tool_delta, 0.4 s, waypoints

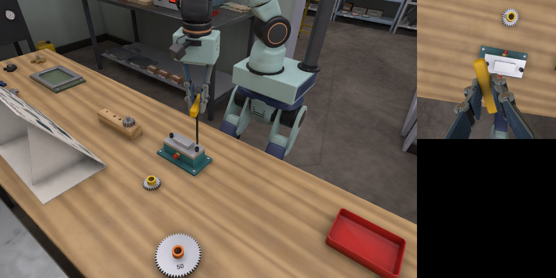R -20 374 605, 0 100 -1, -98 0 22, 17. Base. Camera 596, 2 63 78, 100 -3 0

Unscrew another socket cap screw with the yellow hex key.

R500500501500500559483 B500500500
